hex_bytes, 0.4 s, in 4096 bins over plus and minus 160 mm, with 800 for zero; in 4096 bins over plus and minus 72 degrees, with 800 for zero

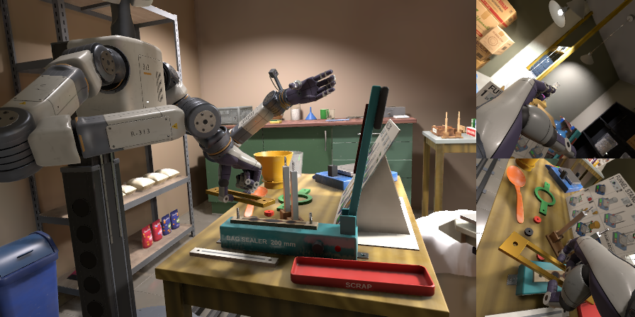R -10 213 729, 0 100 0, 74 0 67, 19, tips 17 23 106, 18 69 107, 6 45 63, -10 43 56, -22 41 51. L 220 -63 1012, -7 -12 -99, -97 22 4, 96, tips 15 12 123, 21 -106 124, 4 -106 125, -13 -107 122, -28 -104 102. Base. Camera 317, -1 16 99, 100 6 0

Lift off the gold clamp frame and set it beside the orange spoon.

A6184D8118118219BFF67800800800800800800800800800800800800800800800800800800800800800000800800800800800800800800800800800800800800800800800800
